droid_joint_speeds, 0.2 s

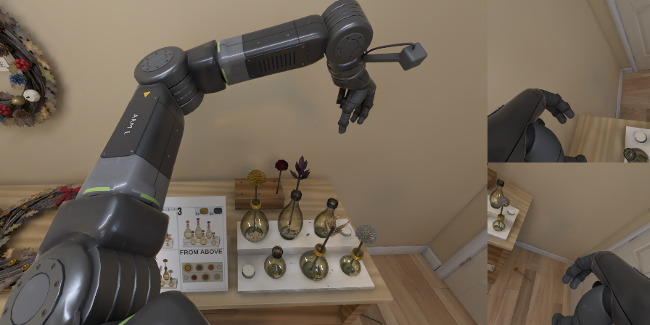R joints 132 89 -94 111 105 -87 1, 347 -399 1265, 0 0 -100, 90 43 0, 43, tips 15 18 124, 24 76 126, 7 76 125, -10 40 66, -21 39 60. L joints 117 40 -94 89 83 -74 45, 558 173 1278, 6 -1 -100, -99 11 -6, 54, tips 15 -13 124, 24 -81 125, 6 -82 125, -10 -40 66, -22 -39 60. Torso joints 388. Base. Head 43 37. Camera 54 56 1495, 58 55 -60, 68 -73 0

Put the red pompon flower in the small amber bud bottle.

[0.00, 0.02, 0.00, -0.01, 0.00, 0.00, -0.02, 0.55, 0.000, 0.000, 0.000, 0.000, 0.000, 0.000, 0.000, 0.000, 0.000, 0.000, 0.000, 0.000, 0.000, 0.000, 0.000, -0.35, 0.45, 0.00, -0.07, 0.23, 0.50, -1.10, 0.34, 0.000, 0.000, 0.000, 0.000, 0.000, 0.000, 0.000, 0.000, 0.000, 0.000, 0.000, 0.000, 0.000, 0.000, 0.000, 0.001, 0.000, 0.000, 0.00, 0.00, 0.00]
